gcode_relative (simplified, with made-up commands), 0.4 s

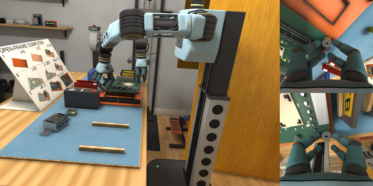R 297 -139 54, -9 1 -100, -16 -99 0, 27, tips 18 -21 131, 19 22 131, -19 20 131, -19 -20 130. L 501 39 54, 5 -7 -100, 81 58 0, 25, tips 20 21 130, 19 -20 130, -19 -8 127, -19 10 127. Base. Camera 289 1030 396, 1 -94 -35, -100 -4 6

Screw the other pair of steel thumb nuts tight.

T1 G91 G1 X3.7 Y-11.6 Z-0.3 A0.0 B0.1 C38.9 S26.8
T2 G91 G1 X5.6 Y11.4 Z0.0 A0.1 B0.1 C38.5 S24.7
T2 M100 (middle) 0.0 -5.9 1.6
T2 M100 (ring) 0.0 4.9 1.6
